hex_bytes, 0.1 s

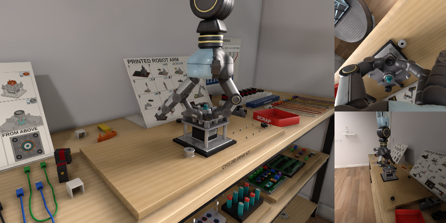R 105 170 518, 0 100 0, -99 0 10, 24, tips 0 -25 157, 30 124 157, 0 23 160, -30 125 157. Camera 293, 0 29 96, 100 1 0

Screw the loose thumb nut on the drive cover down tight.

7FF800800800800800D608007F87F1800800800800800800800800800
